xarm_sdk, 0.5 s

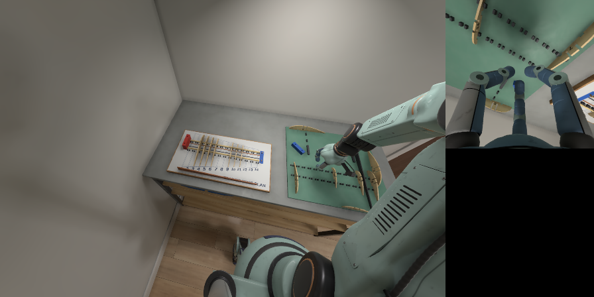R 450 -164 108, 15 -4 -99, 0 100 -4, 19, tips 0 -18 147, 15 9 147, -15 9 147. Base. Camera 37 224 737, 53 11 -84, 20 -98 0
arm.set_servo_cartesian([449.7, -164.3, 108.5, -177.4, 8.6, -179.9])
arm.set_gripper_position(116)
arm.move_thumb(0.0, -17.7, 146.8)
arm.move_index(15.4, 8.8, 147.1)
arm.move_middle(-15.4, 8.6, 147.2)
base.move(0.0, 0.0, 0.0)

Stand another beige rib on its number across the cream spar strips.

arm.set_servo_cartesian([448.3, -273.0, 69.1, -177.2, 9.8, -179.8])
arm.move_thumb(0.0, -17.5, 146.9)
arm.move_index(15.5, 8.8, 147.1)
arm.move_middle(-15.5, 8.6, 147.2)
base.move(-0.1, 0.0, 0.0)
